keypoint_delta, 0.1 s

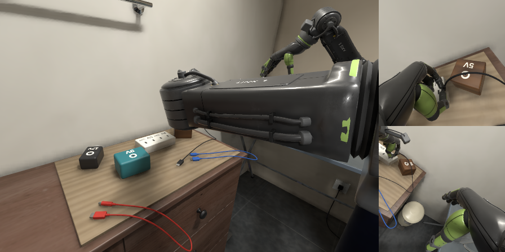R 352 64 707, 0 100 0, -67 0 74, 96, tips 15 -12 123, 21 106 124, 4 106 125, -13 107 122, -28 104 102. L -33 266 703, 10 99 13, 81 -1 -58, 0, tips 18 -34 107, 20 -54 109, 6 -45 62, -10 -43 55, -22 -42 51. Base. Camera 378, 2 38 93, 100 -5 0

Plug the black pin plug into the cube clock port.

R500500500 L493497505522489531522489531t502488493i501512491m500500500r500500500l501500500 B500500500
